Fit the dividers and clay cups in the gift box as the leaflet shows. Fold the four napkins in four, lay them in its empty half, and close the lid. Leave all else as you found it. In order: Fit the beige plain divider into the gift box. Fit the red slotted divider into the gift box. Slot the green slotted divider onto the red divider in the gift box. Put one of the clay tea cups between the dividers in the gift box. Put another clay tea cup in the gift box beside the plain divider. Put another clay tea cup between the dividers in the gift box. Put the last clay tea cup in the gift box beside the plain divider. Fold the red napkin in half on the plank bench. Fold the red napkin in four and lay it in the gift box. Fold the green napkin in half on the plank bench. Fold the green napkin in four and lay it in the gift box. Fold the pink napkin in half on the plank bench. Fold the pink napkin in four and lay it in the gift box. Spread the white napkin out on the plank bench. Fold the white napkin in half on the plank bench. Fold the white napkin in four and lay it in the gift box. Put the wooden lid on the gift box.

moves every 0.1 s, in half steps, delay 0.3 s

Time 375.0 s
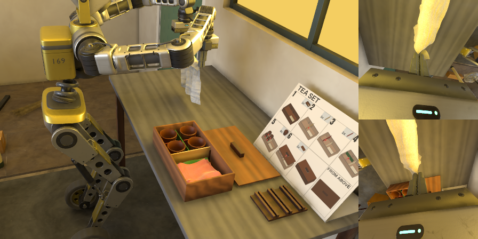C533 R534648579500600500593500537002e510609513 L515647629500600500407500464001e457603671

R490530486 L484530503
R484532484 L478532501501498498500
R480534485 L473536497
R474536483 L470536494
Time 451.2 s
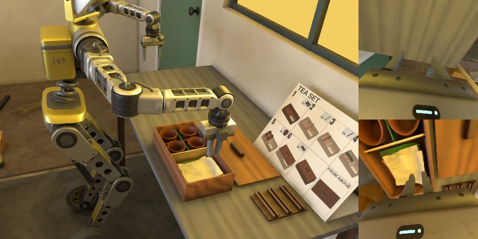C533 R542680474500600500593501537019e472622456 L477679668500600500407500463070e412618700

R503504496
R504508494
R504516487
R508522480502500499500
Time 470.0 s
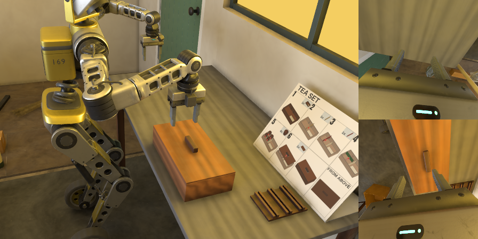C533 R516658485500600501593500537070e456621449 L477679668500600500407500463070e412619700

hold
hold
hold
hold
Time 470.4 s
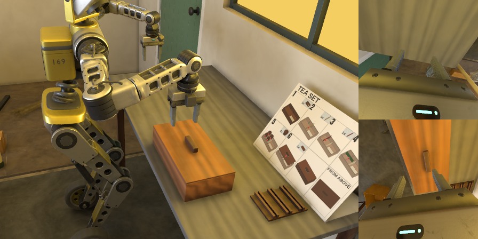C533 R516658485500600501593500537070e456621449 L477679668500600500407500464070e412619700

done
